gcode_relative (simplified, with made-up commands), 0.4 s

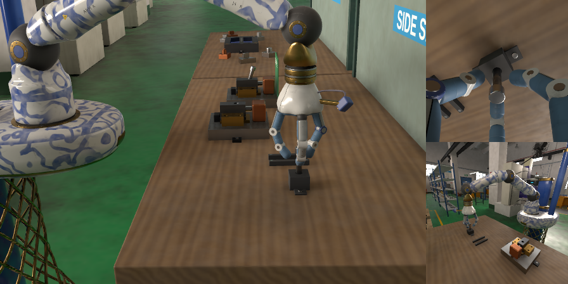R 653 -143 72, -1 0 -100, -83 -56 0, 33, tips 0 -24 147, 21 12 147, -21 12 146. Base. Camera 609 -1087 449, -13 93 -35, 99 12 -5

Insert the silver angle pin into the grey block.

G91 G1 X0.0 Y0.0 Z0.0 A0.0 B0.0 C0.0 S22.0
M100 (thumb) 0.0 7.0 -0.1
M100 (index) -5.5 -3.8 0.0
M100 (middle) 4.4 -2.4 0.3
